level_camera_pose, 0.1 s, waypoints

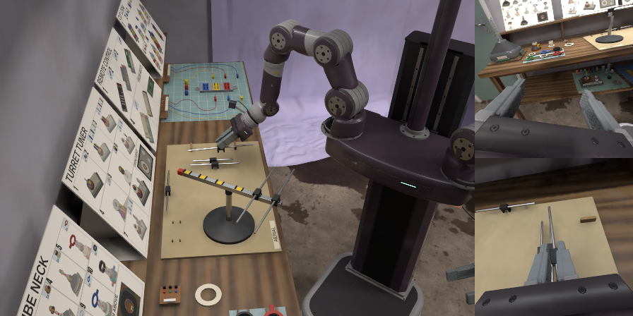R -54 983 1403, -75 64 -13, -17 0 99, 15. L 567 961 752, -97 22 -11, -3 35 93, 94. Base. Camera 1075, 0 60 80, 100 -1 0
R487746601425564487483500599015 L642740438403522489497535593094 B500500500

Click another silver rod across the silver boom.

R492726581432564464454501589000 B500501500
